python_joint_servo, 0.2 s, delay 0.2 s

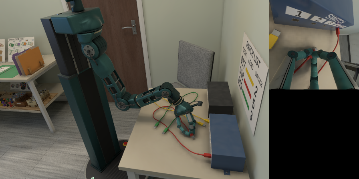R joints -19 12 105 3 -78 103, 563 77 27, 56 -43 -71, -25 -90 36, 2, tips 0 -13 152, 0 0 145, -13 7 152. Torso joints 569. Base. Camera 868 -619 744, -58 64 -50, 79 60 -14
arm.servo_j([-0.327, 0.211, 1.833, 0.045, -1.354, 1.797])
arm.gripper.move(0.002)
arm.move_thumb(0.000, -0.013, 0.152)
arm.move_index(0.000, 0.000, 0.145)
arm.move_middle(-0.013, 0.007, 0.152)
torso.move(0.569)
base.move(0.000, 0.000, 0.000)

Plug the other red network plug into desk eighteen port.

arm.servo_j([-0.321, 0.239, 1.967, 0.207, -1.540, 1.595])
arm.gripper.move(0.000)
arm.move_thumb(0.000, 0.003, 0.143)
arm.move_index(-0.002, -0.002, 0.144)
arm.move_middle(0.007, -0.007, 0.138)
